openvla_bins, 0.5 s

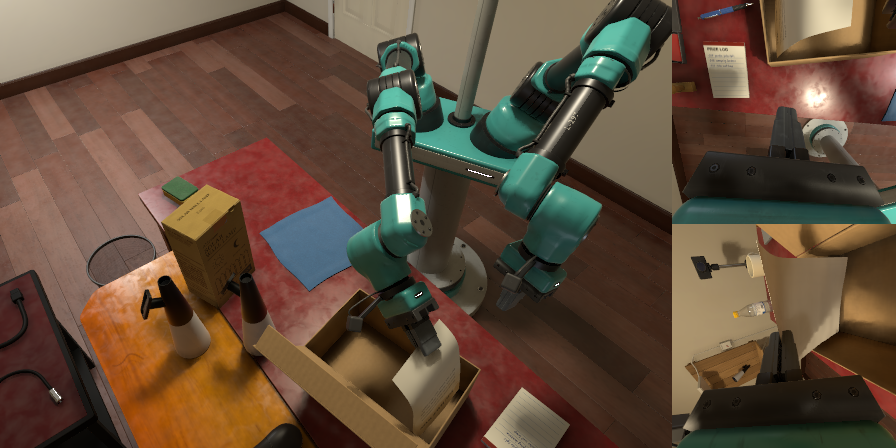R 159 209 794, 47 87 -12, -40 33 85, 2. L 307 137 819, -27 79 56, -57 -59 57, 0. Camera 934, -1 -68 -73

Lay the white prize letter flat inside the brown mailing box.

99 133 168 139 119 136 0 128 128 128 128 128 128 0
